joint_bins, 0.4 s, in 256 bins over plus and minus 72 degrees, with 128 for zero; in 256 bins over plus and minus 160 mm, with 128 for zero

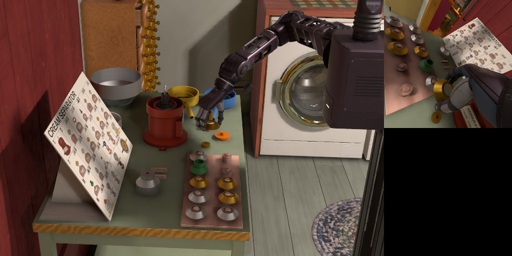R joints 71 77 -95 121 64 -36 15, 424 -228 107, 1 1 -100, 80 60 2, 52, tips 13 6 105, 20 71 105, 5 72 106, -8 34 50, -18 33 45. Torso joints 640. Base. Camera 418 1341 892, 4 -89 -45, -100 -5 2

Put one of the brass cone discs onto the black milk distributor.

149 124 128 103 166 116 97 119 128 128 128 128 128 128 128 128 128 128 128 127 128 129 127 128 128 128 128
